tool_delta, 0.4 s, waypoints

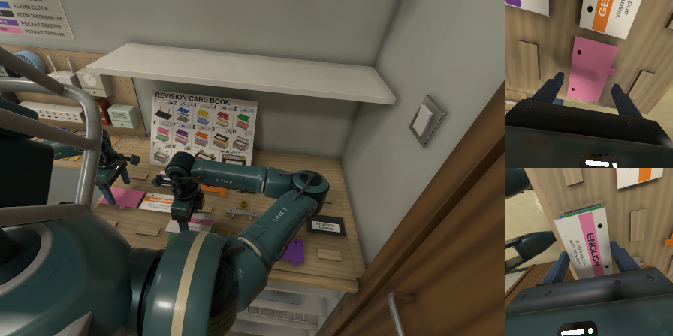R -146 609 452, 0 100 0, 12 0 99, 75. L -421 648 600, 0 100 0, -11 0 -99, 88. Base. Camera 700, 4 65 76, 100 -6 0

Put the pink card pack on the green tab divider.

R501500509500500500494 L500500500 B500500500
